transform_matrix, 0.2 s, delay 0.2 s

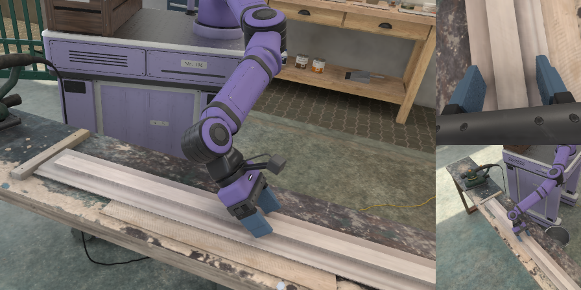R 354 -939 818, 68 -23 -70, -33 -94 -1, 65. Camera 227 -1479 1285, 3 86 -50, 100 2 9
matrix: 0.658 -0.330 0.676 0.354 -0.236 -0.944 -0.231 -0.939 0.715 -0.007 -0.699 0.818; gripper: 0.065

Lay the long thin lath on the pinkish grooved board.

matrix: 0.658 -0.330 0.676 0.344 -0.236 -0.944 -0.231 -0.931 0.715 -0.007 -0.699 0.848
